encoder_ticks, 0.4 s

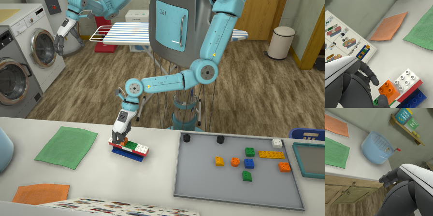R joints 30 45 -18 116 38 -89 30, 476 -309 282, 0 0 -100, 100 0 0, 96, tips 15 -12 123, 21 106 124, 4 106 125. L joints 33 9 -37 72 -5 -71 57, 552 164 76, 0 -1 -100, -93 -37 0, 14, tips 18 -27 106, 18 -66 107, 7 -44 65. Torso joints 508. Base. Camera 823 729 794, -48 -56 -68, -73 68 -5
2385,2561,1844,3366,2485,1036,2392,96,15,-12,123,21,106,124,4,106,125,2418,2156,1626,2862,1991,1243,2702,14,18,-27,106,18,-66,107,7,-44,65,508,0,0,2048

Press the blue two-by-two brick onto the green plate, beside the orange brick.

2385,2561,1844,3365,2484,1037,2391,96,15,-12,123,21,106,124,4,106,125,2307,2290,1664,3066,2031,1193,2706,15,17,-26,106,17,-67,108,6,-44,73,509,0,0,2048
